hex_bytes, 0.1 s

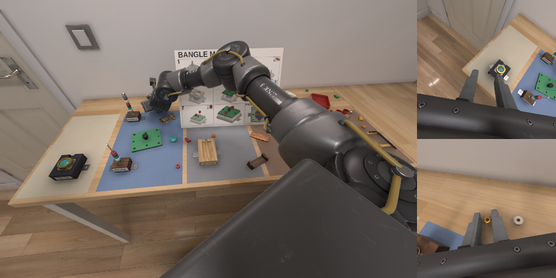R -278 475 648, -47 58 66, 82 0 58, 18. L -485 234 156, -39 73 56, 82 -1 58, 30. Base. Head -35 48. Camera 491, 0 75 66, 100 0 0

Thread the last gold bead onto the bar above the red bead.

800800800800800800FF2800800800800800800BA4800800800800800
